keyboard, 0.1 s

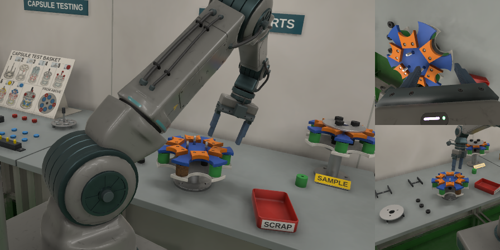R 141 317 917, -26 96 -2, 96 26 12, 82. Base. Camera 476, 3 30 95, 100 -8 0

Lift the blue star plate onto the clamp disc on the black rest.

> f9
